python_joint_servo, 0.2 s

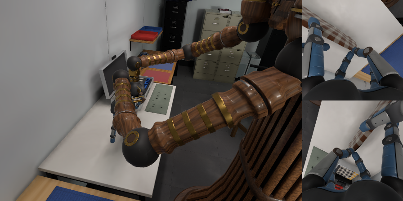R joints 54 60 -96 104 61 -93 62, 622 -232 991, -3 1 -100, 98 -18 -4, 0, tips 0 -8 179, 127 0 173, 0 10 179, -115 0 177. L joints 22 55 -85 93 56 -97 57, 624 -28 991, -3 1 -100, -98 18 3, 0, tips 0 10 179, 124 0 174, 0 -8 178, -115 0 177. Torso joints 534. Base. Camera 363 699 1640, 14 -84 -53, -98 -20 6
right.servo_j([0.951, 1.049, -1.678, 1.817, 1.067, -1.616, 1.074])
right.gripper.move(0.000)
right.move_thumb(0.000, -0.008, 0.179)
right.move_index(0.127, 0.000, 0.173)
right.move_middle(0.000, 0.010, 0.179)
right.move_ring(-0.115, 0.000, 0.177)
left.servo_j([0.384, 0.957, -1.479, 1.622, 0.983, -1.690, 0.992])
left.gripper.move(0.000)
left.move_thumb(0.000, 0.010, 0.179)
left.move_index(0.124, 0.000, 0.174)
left.move_middle(0.000, -0.008, 0.178)
left.move_ring(-0.115, 0.000, 0.177)
torso.move(0.534)
base.move(0.000, 0.000, 0.000)

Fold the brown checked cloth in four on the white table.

right.servo_j([1.028, 1.035, -1.721, 1.906, 1.093, -1.653, 1.097])
right.move_thumb(0.000, 0.012, 0.165)
right.move_index(0.129, 0.000, 0.171)
right.move_middle(0.000, -0.020, 0.157)
left.servo_j([0.394, 0.924, -1.498, 1.694, 1.002, -1.743, 1.055])
left.move_thumb(0.000, -0.011, 0.165)
left.move_index(0.130, 0.000, 0.170)
left.move_middle(0.000, 0.020, 0.159)
